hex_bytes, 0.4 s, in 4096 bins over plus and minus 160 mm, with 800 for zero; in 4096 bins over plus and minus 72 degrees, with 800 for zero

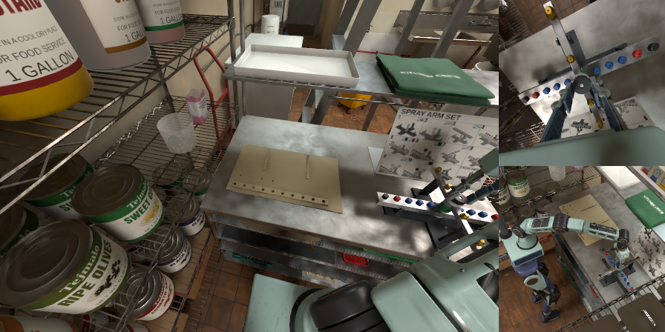R 710 523 333, 0 100 0, -93 0 37, 38. Base. Camera 679, 0 75 66, 100 0 0

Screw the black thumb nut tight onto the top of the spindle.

7FE7FC8018008037FB9CF800800800
